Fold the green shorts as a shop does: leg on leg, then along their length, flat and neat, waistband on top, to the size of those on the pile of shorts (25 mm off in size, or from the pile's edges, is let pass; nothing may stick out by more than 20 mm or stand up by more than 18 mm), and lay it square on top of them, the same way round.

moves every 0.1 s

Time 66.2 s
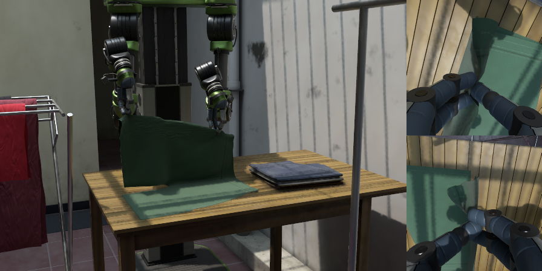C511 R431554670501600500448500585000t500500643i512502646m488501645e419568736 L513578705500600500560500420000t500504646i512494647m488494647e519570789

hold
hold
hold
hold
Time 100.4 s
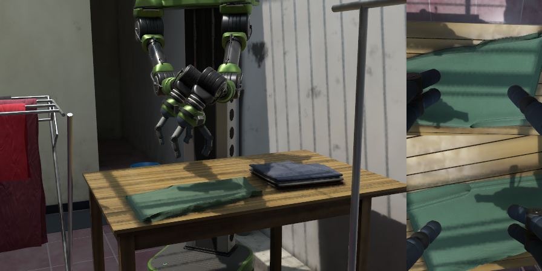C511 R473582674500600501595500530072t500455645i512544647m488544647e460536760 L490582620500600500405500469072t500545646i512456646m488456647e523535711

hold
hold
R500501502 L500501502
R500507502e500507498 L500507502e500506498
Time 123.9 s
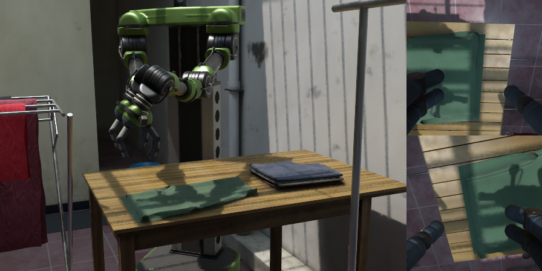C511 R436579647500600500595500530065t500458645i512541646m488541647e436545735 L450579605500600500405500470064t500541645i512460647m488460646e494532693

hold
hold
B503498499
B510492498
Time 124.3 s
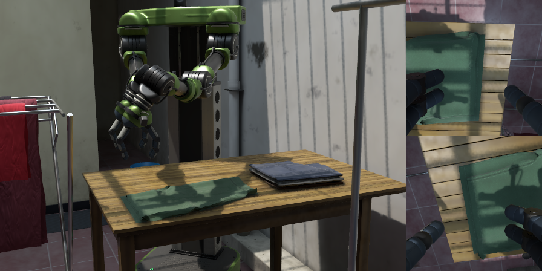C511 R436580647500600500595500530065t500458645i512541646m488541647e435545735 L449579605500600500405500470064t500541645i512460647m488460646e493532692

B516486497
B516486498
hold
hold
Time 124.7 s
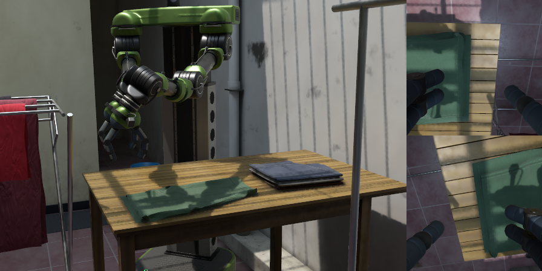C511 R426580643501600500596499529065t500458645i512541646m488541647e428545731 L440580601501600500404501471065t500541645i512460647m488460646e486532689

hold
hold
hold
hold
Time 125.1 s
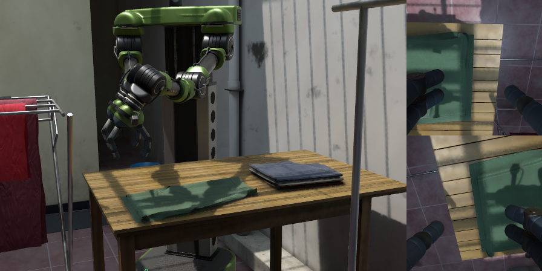C511 R430579644499600500596501530065t500458645i512541646m488541647e429545732 L443578602500600499404500470065t500541645i512460647m488460646e487533689

hold
hold
hold
hold
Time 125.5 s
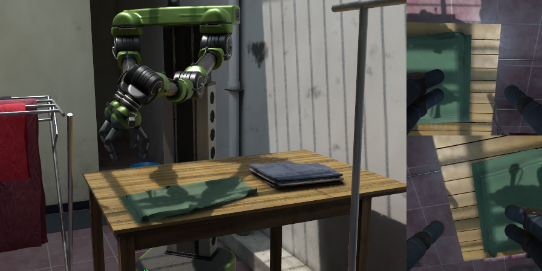C511 R428580643500600500596500529065t500458645i512541646m488541647e429545732 L441579601500600500404500471065t500541645i512460647m488460646e487532689

hold
hold
hold
R499501501 L499501502
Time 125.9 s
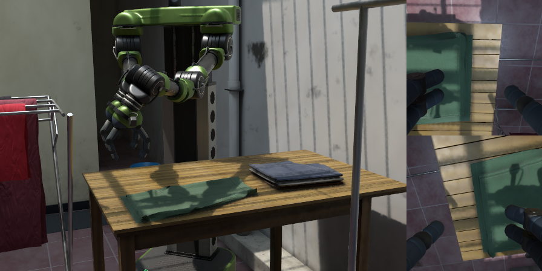C511 R429579644500600500596500529065t500458645i512541646m488541647e429545732 L442579602500600500404500471065t500541645i512460647m488460646e487532689

R499507502e499505498 L500506503e499504499
R500515502e500514498 L500515503e500512499
R500524502e499522499 L500524503e499520498
R499530501e499526499 L500530502e499522498
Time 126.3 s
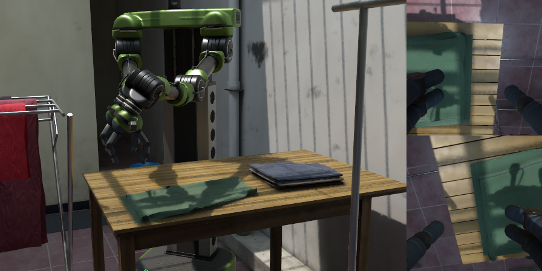C511 R429584644500600500596500529065t500458645i512541646m488541647e429549732 L442584602500600500404500471065t500541645i512460647m488460646e487537689

R499531501e499526499 L500531501e499523498
R499531502e499527499 L500530502e500523499
R500527502e499525499 L500526502e499523498
R500525502e500524498 L500524503e499522498
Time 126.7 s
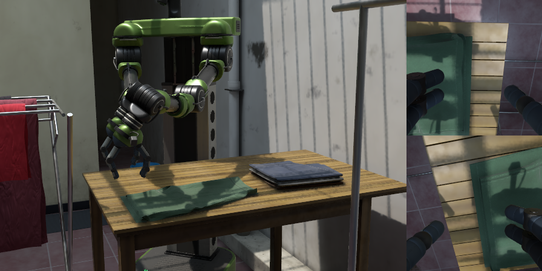C511 R428595644500600500596500529065t500458645i512541646m488541647e429559732 L442595602500600500404500471065t500541645i512460647m488460646e487546689

R500524502e499524498 L500524502e499522498
R499525502e499524498 L499525502e499522498
R499525502e499525498 L499525502e499522498
R499523501e499524498 L499523502e499522498
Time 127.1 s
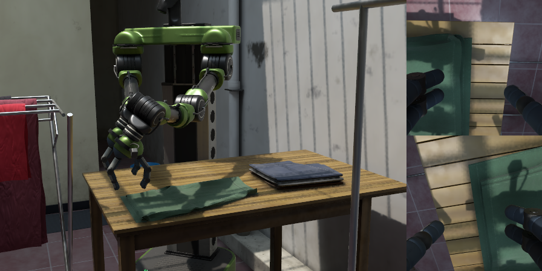C511 R429604644500600500596500529065t500458645i512541646m488541647e429568732 L442603602500600500404500471065t500541645i512460647m488460646e487555689

R499518501e500521497 L500518502e499520498
R499510501
hold
L500499503
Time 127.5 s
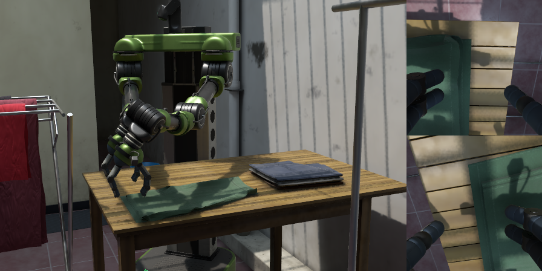C511 R428609643500600500596500529065t500458645i512541646m488541647e429574731 L442608601500600500404500471065t500541645i512460647m488460646e487561689

hold
R500500502
hold
hold
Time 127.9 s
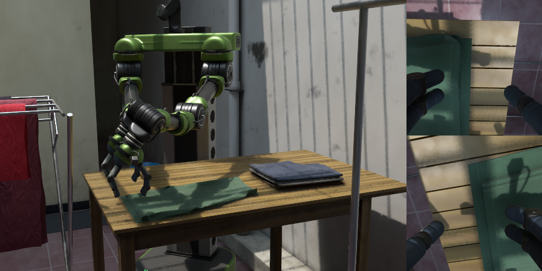C511 R428609644500600500596500529065t500458645i512541646m488541647e429574731 L442608602500600500404500471065t500541645i512460647m488460646e487562689

R501507502500500499500 L501506504500500499500
R502513503501499498500 L503513506501499498500
R503519503501499497500 L504519507
R503519503501499497500 L505519507501498498500
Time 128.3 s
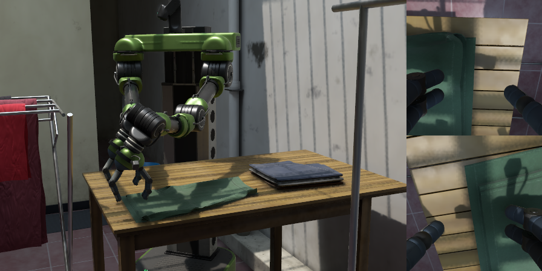C511 R429613644502600501595498530065t500458645i512541646m488541647e429575732 L443613603502600501405502470065t500541645i512460647m488460646e487563690

R503518502501499497500 L505518507501499498500
R503516502 L504517507501499497500
R503515503501499498500 L504515506501499497500
R503514503500498498500 L503515506
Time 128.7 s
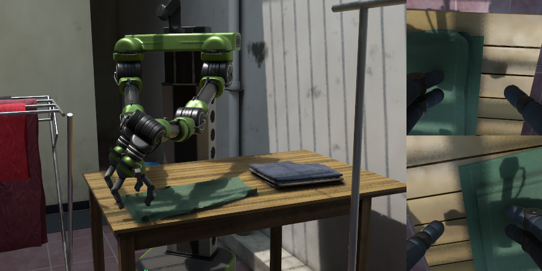C511 R431619644505600502595495531065t500458645i512541646m488541647e428576733 L445619605505600502405505468065t500541645i512460647m488460646e487566691

R503514503500498498500 L503513506500499498500
R502513502500499498500 L503513506500499498500
R502511502 L503511505
R502509502500500498500 L503510505501499499500
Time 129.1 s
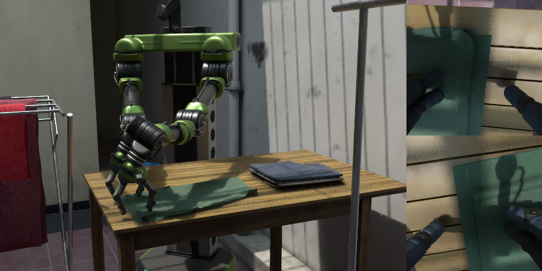C511 R432624645507600503594493532065t500458645i512541646m488541647e428578733 L446623606507600502406507468065t500541645i512460647m488460646e487569692

R502508502 L502508504501499499500
R501507502501499499500 L502506504
R500505502 L501504504
R500503502 L501503504500500499500
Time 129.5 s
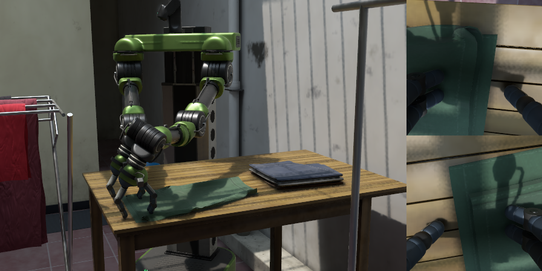C511 R432626645508600504594492533065t500458645i512541646m488541647e428578734 L446626607508600503406508467065t500541645i512460647m488460646e487569693

hold
L500500502
R500501501500500499500
Lt500501501
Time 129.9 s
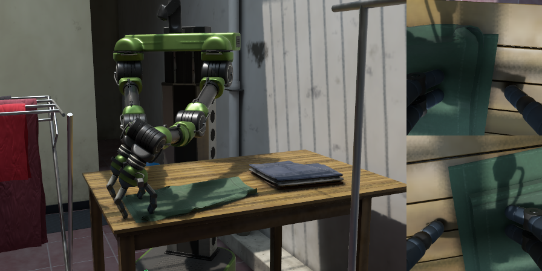C511 R432626645508600503594492533066t500458645i512541646m488541647e428578734 L446626607508600503406509467065t500542645i512460647m488460646e487570693

Rt500500501
hold
R500501502t500505500i500495500m500495500 L500501502500500499500t500495500i500505500m500505500
R501501502501500497500t500505500 L501501502501500497500
R502501503501500496500i500495500m500495500 L503501503501500496500i500505500m500505500
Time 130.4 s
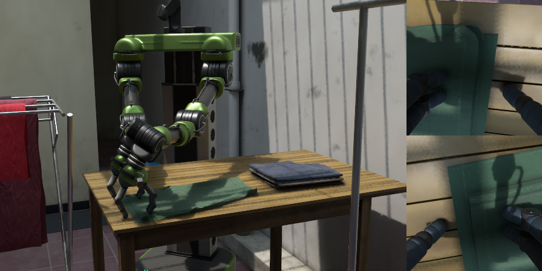C511 R432626645509600503594491533060t500460645i512537646m488537647e428578734 L446626607509600503406510467059t500539646i512463647m488463646e487569693

R503501503502500496500t500505500i500495500m500495500 L504501504t500495500i500505500m500505500
R504502503t500505500i500495500m500495500 L505501504501500497500t500495500i500505500m500505500
R505502503501500498500t500505500i500495500m500495500 L505502504t500495500i500505500m500505500
R505502503501500498500t500505500i500495500m500495500 L505502503501500498500t500495500i500505500m500505500
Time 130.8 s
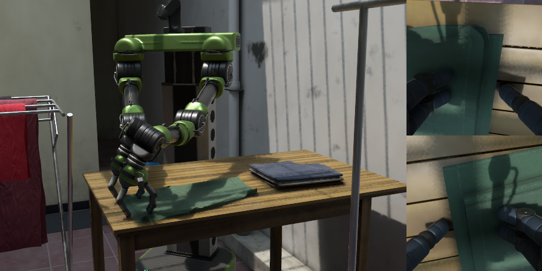C511 R434626645511599504594488533051t500464645i512532646m488532647e428577733 L448626607511599504406512467050t500535645i512469647m488469647e487569692

R504502504t500505500i500495500m500495500 L505502503501500498500t500495500i500505500m500505500
R504503504501499498500t500505500i500495500m500495500 L505502504t500495500i500506500m500505500
R504503504501499498500t500505500i500495500m500495500 L505502504501500498500t500495500i500506500m500505500
R505503503501500497500t500505500i500495500m500495500 L505502504501500498500t500495500i500506500m500505500
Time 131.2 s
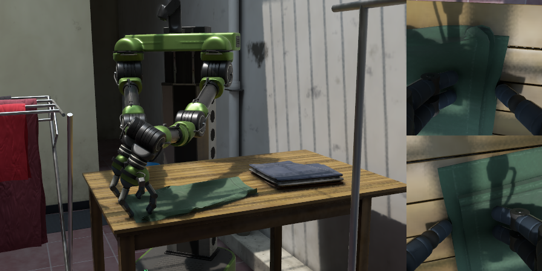C511 R435626646512599505593487533041t500468645i512526646m488526647e428578733 L449626608513599504406513467039t500531645i512475647m488474647e487570693

R505503503i500495500m500495500 L505502504t500495500i500506500m500505500
R505503504t500504500i500495500m500495500 L505502503501500498500t500495500i500506500m500505500
R505503504501500498500t500504500i500495500m500495500 L505502503501500498500t500495500i500506500m500505500
R505503504t500504500i500495500m500495500 L506503503t500495500i500506500m500505500
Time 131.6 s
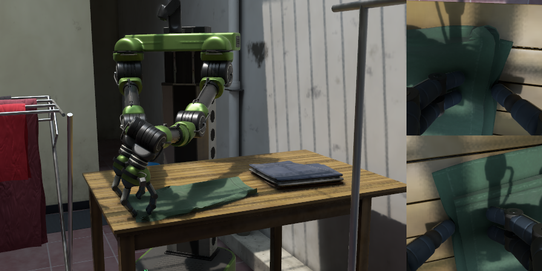C511 R436626646514599505593485533033t500471645i512520646m488520647e428578734 L450626608514599505407515467028t500526645i512482647m488480647e488570693

R505503504501500498500t500504500i500495500m500495500 L506503504501500498500t500495500i500506500m500505500
R505503504501500498500t500504500i500495500m500495500 L506503504501500498500t500495500i500506500m500505500
R505504503t500504500i500495500m500495500 L505503504501500497500i500506499m500505500
R504504503501500498500t500504500i500495500m500495500 L505503503t500496500i500506499m500505500
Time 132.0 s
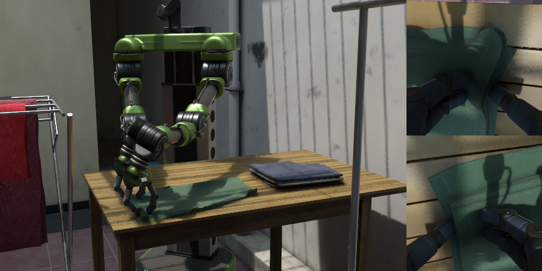C511 R438626647515599505593484533024t500474645i512515647m488515647e428578734 L451626609516599506407517467018t500522645i512488647m488486647e488571693

R505504503502500498500t500499501i500495500m500495500 L505503503501500498500t500496500i500506499m500505500
R505504504i500495500m500494500 L505503503501500498500t500496500i500505500m500505500
R505504504502500498500i500495500m500494500 L506503503t500496500i500505500m500505500
R504505504501500498500i500495500m500494500 L505503503t500496501i500505500m500505500
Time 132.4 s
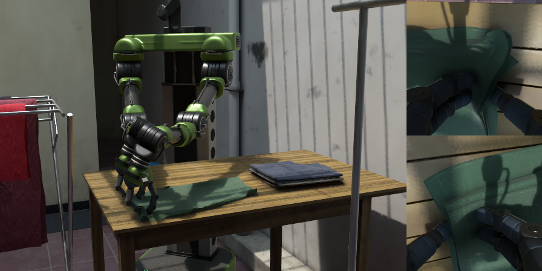C511 R439625647516599506593483532022t500471646i512510647m488510647e429577733 L453626609517598506407518468010t500519645i512493647m488491647e488571693

Ri500495500m500494500 Li500505500m500506500
R502506503t500501500i500494500m500493499 L502503502501500499500t500495500i500506500m500506500
Ri500494500m500493499 Lt500494500m500506500
Rt500501500i500494499 Lt500498499i500502499m500504499
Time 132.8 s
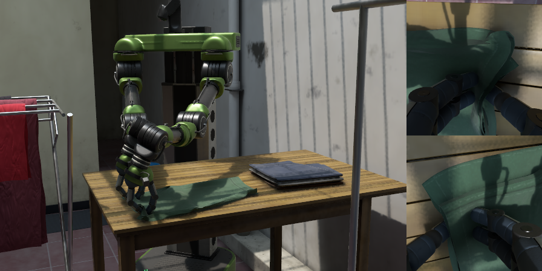C511 R439625647517598506593482533018t500470646i512505647m488505647e429577734 L453626609517598506407518468004t500517646i512496648m488495648e488571693

Rt500507498i500495497m500494497 Lt500492497i500507497m500507497
Rt500514496i500491495m500490495 Lt500485494i500512494m500512494
Rt500518495i500489494m500487493 Lt500481492i500515493m500515493
R499504502501500499500 Li500515493
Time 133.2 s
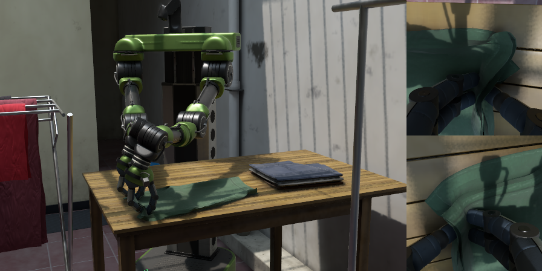C511 R440626647517598507593482533002t500480643i512500645m488499645e429578734 L453626609518598507407519468001t500515645i512498647m488496647e488571693

Rt500510497i500491496
Rt500510497m500490495
hold
R499502502 L501503502
R499498502500500501500i500491495m500489495 L502499502500500500500
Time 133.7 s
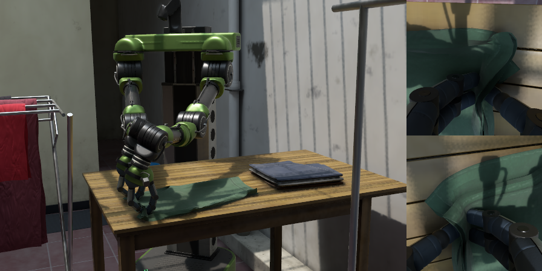C511 R440626647518598507593481533002t500480643i512499645m488499645e429577733 L453626609518598507407519468001t500515645i512498647m488496647e488571693

R500493503 L502494502500500501500
R502489503 L503489503
R503485503499500502500t500510497 L504485503499500502500
R504483503 L504482504
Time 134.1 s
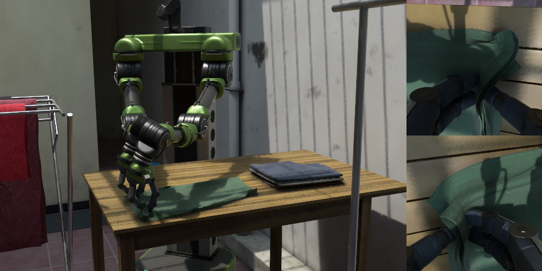C511 R440623647516598506593483533001t500480643i512498644m488498645e429578734 L454623609516598506407517468000t500515645i512498647m488497647e489573694

R505483503499500502500 L505482503499500502500
R506483504499500502500 L505482503499500502500
R506483503 L506483503
R507483504499500502500i500491496 L507483504499500502500
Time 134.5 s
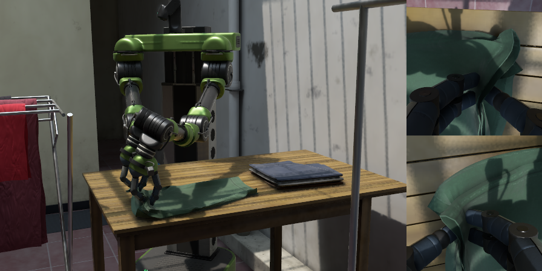C511 R442618648514599505593485533001t500480643i512498644m488498645e431577734 L456618610514599505407515467000t500515645i512498647m488497647e491574694

R508482504499500502500 L508482504
R509481505499500502500 L509481505499500502500
R510481505500500502500t500511497 L509480505499500502500
R511481505499500502500m500490495 L510481505499500502500
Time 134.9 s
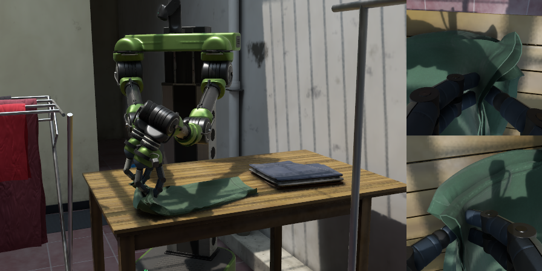C511 R446611649511599505594488533001t500480643i512498645m488498645e434576734 L459611611511599504406512467000t500515645i512498647m488497647e493576695

R511482505499500502500 L511482505499500502500
R507487504 L508487504
R503493503500500501500
Rt500512496
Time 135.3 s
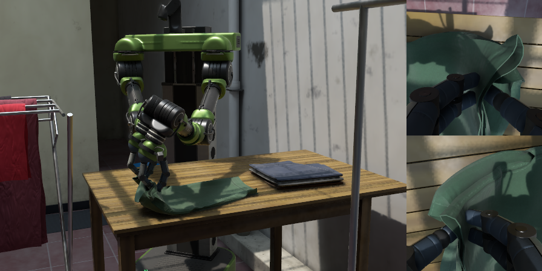C511 R448607650510599504594490533000t500480644i512498645m488498645e436575734 L462607612510599503406510467000t500515645i512498647m488497647e494578695

R500499502
Ri500491495
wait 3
R500499501
hold
hold
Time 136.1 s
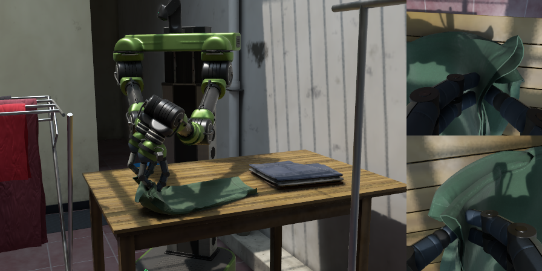C511 R449607650510599504594490533000t500481644i512498645m488498645e436574733 L462607612510599503406511467000t500515645i512498647m488497647e494577695

hold
R505493503 L505492503500499501500
R510486505499499501500 L510485505
R515481507499499502500 L514481506499499502500
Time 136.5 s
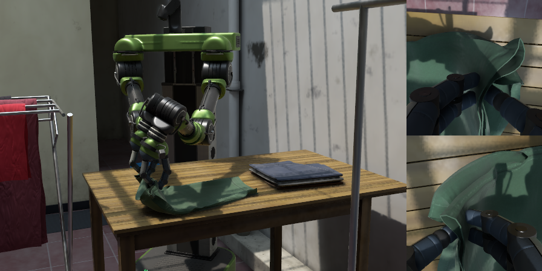C511 R451605650509600504594490534000t500481644i512498645m488498645e437574733 L464605612509600504406510466000t500515645i512498647m488497647e495578695

R516480508499499502500 L515480507499499502500
R517481508499499502500 L515482507499499502500
R517483508499498502500 L515483507499499502500
R517485508499498502500 L515485508
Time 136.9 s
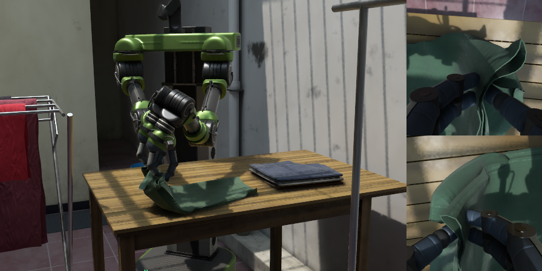C511 R457599653506600503593493535000t500481644i512498645m488498645e441572734 L469599614506600502406507465000t500515645i512498647m488497647e498579695

R517487508499498502500 L517486507499499502500
R518488508499498502500 L517488508
R518489508499498502500 L517489507499499502500
R519490508499498502500 L517490508500500502500
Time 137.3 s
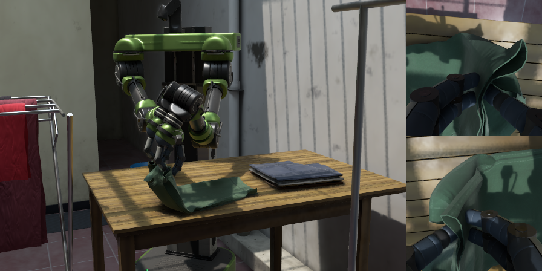C511 R462596654504600502593495537000t500480644i512498645m488498645e445571735 L474596616505600501407505465000t500515645i512498647m488497647e501581696

R519491508499498502500 L519490508499499502500
R520492509499498502500 L519491508
R520493509499498502500 L519493508499499502500
R520494509499498502500 L519494508
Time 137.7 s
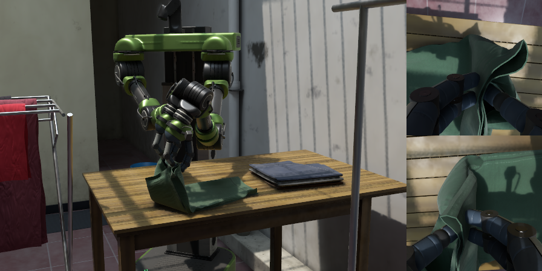C511 R470593657501600501592498540000t500480644i512498645m488498645e449569736 L481593618502600500407502464000t500515645i512498647m488497647e505583697

R519495508499498502500 L518494508500500502500
R513496506 L513496506500500501500
hold
L501499502
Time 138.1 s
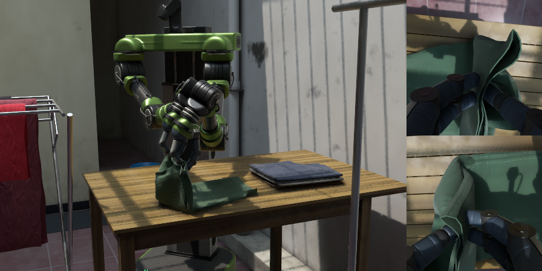C511 R474592659500600500591500541000t500480644i512498645m488498645e453568737 L486592620500600500407500464000t500515645i512498647m488497647e508584698

hold
hold
hold
R500499502
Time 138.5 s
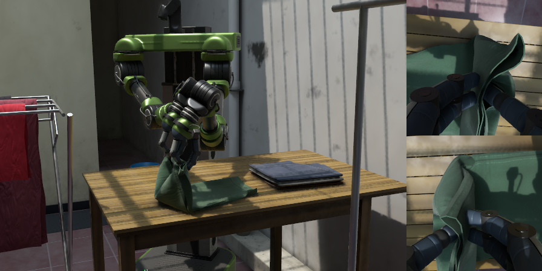C511 R474592658500600500591500541000t500480644i512498645m488498645e453568737 L486592620500600500407501464000t500515645i512498647m488497647e508584698

hold
hold
hold
hold
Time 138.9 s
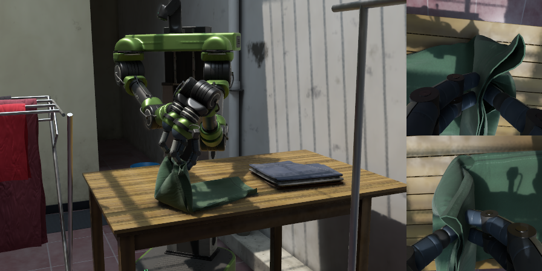C511 R474592659500600500591500541000t500480644i512498645m488498645e453568737 L486592620500600500407501464000t500515645i512498647m488497647e508584697

hold
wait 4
R498499501
R496499501 L497499501 B499501501
R493499500 L493499500 B498503502
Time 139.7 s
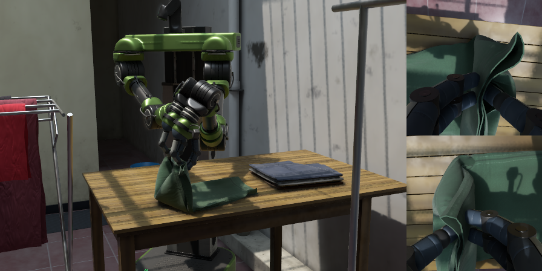C511 R474592659500600500591500541000t500480644i512498645m488498645e453568737 L486592620501600500407501463000t500515645i512498647m488497647e509584698

R490499500 L488498499 B497504503
R487499499500501500500 L485498498499501500500 B495506505
R482499498 L480499497 B494508506
R478499498500502500500 L476499497500502500500 B493509507
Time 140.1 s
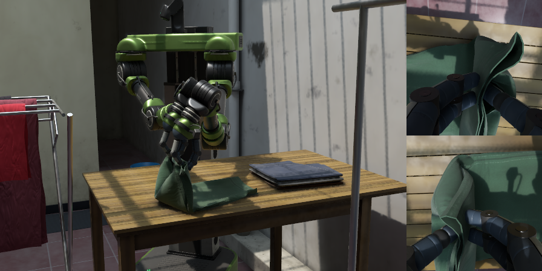C511 R475592659500600500591500542000t500480644i512498645m488498645e454570737 L486592620501600500407500463000t500515645i512498647m488497647e511583698

R475499497 L473498496500502501500 B492510508
R472499496500502500500 L469498496500502500500 B491511509
R470499496500502500500 L467498495499502500500 B490512509
R469499496500503500500 L466499495499502500500 B490512510
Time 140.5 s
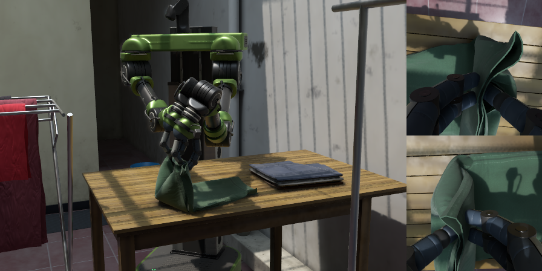C511 R475592659500600500591500542000t500480644i512498645m488498645e457572737 L487592620501600500407501463000t500515645i512498647m488497647e514581700

R468499496 L465499494499503501500 B490513510
R467499496499502500500 L464498495 B490513511
R467499495499502500500 L464499494500503500500 B490513510
R467499495500503500500 L464498495 B490513510
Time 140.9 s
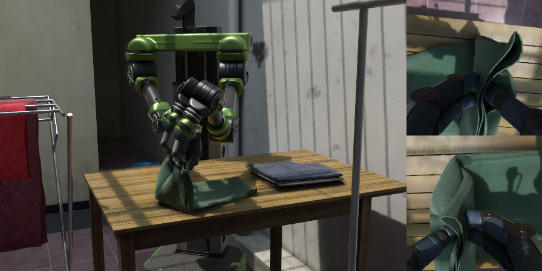C511 R475592659500600500591500542000t500480644i512498645m488498645e460574738 L487592620500600500407500463000t500515645i512498647m488497647e518577702

R468498496 L465498495500502500500 B490513509
R470499496500502501500 L467499496500502500500 B490512509
R473499497500502501500 L470499496499502500500 B491510509
R475499497 L473498496499502500500 B493509508
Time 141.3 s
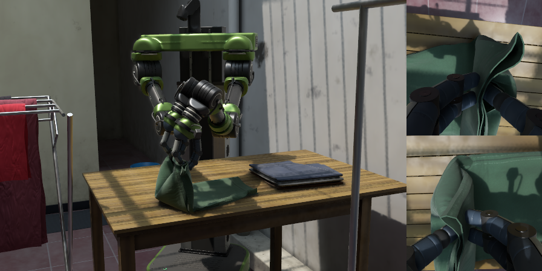C511 R475592659500600500591500542000t500480644i512498645m488498645e463575738 L487592620500600500407500463000t500515645i512498647m488497647e521573703

R478499497500502500500 L476498496 B494508507
R481500497 L480499497500502500500 B495507505
R486500498 L485499498 B496505504
R490499500499501500500 L489498500 B497504503
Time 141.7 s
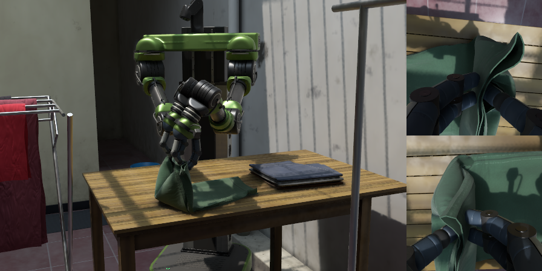C511 R475592659500600500591500542000t500480644i512498645m488498645e465576738 L486592620500600500407500463000t500515645i512498647m488497647e522569704

L493499501
L496499501
hold
R498499501
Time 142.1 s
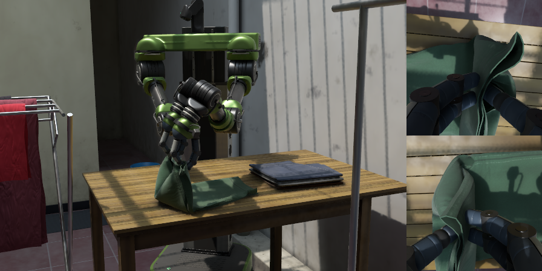C511 R474592659500600500591500541000t500480644i512498645m488498645e465576738 L486592620500600500407500463000t500515645i512498647m488497647e522568704

hold
hold
hold
hold
L500499502
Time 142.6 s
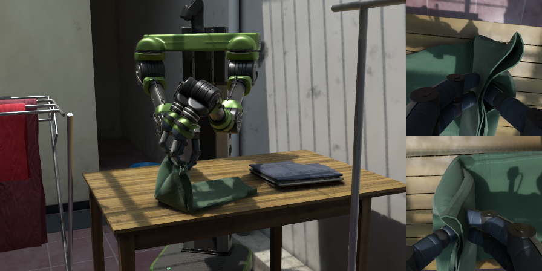C511 R474592659500600500591500542000t500480644i512498645m488498645e465576738 L486592620500600500407500463000t500515645i512498647m488497647e522568704

R504500503 L504499503
R508500504 L508500504500501501500
R512501505500501501500 L512501505
R513501505 L514502506499501502500
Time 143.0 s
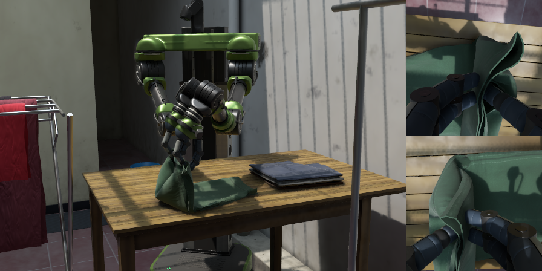C511 R477592659499600500591501541000t500480644i512498645m488498645e466576739 L489592621499600500407499464000t500515645i512498647m488497647e524570705

R514502505499501502500 L514502506
R513503506 L513502506
R513503506 L513503505500501501500
R513504506499501501500 L514504506500501501500
